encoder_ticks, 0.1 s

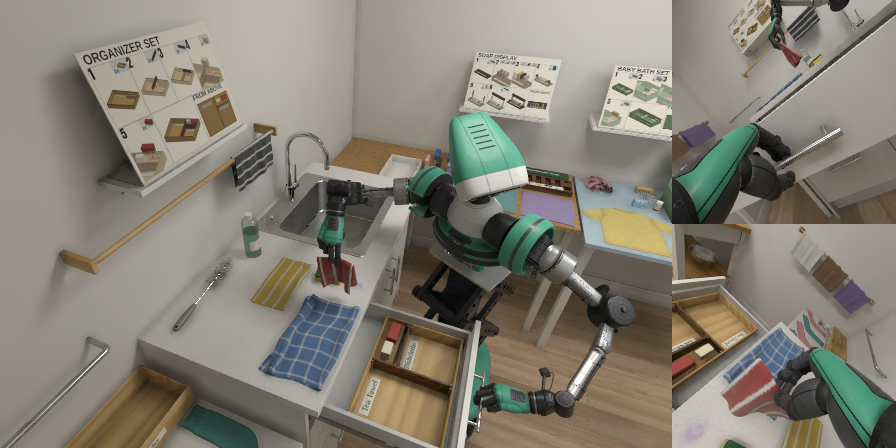R joints 84 46 -45 100 80 -89 7, 538 -160 335, -1 -1 -100, 77 64 -1, 0, tips 17 41 123, 24 57 125, 6 56 125, -10 43 56, -22 42 51. L joints -34 57 23 99 141 -54 -99, 382 356 30, 34 -45 -82, -50 65 -57, 8, tips 15 -35 124, 24 -58 125, 7 -59 125, -10 -40 66, -21 -39 60. Torso joints 229. Base. Camera 1133 580 1164, -50 -63 -59, -79 62 1
3001,2572,1536,3182,2958,1031,2124,0,17,41,123,24,57,125,6,56,125,-10,43,56,-22,42,51,1663,2693,2304,3175,3651,1434,918,8,15,-35,124,24,-58,125,7,-59,125,-10,-40,66,-21,-39,60,229,0,0,2048

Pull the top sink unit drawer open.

3001,2572,1536,3183,2959,1031,2125,0,16,54,118,22,50,123,6,49,121,-10,42,56,-21,42,51,1659,2691,2308,3180,3650,1436,921,15,15,-30,124,24,-62,124,6,-61,123,-10,-40,66,-21,-39,59,229,0,0,2048
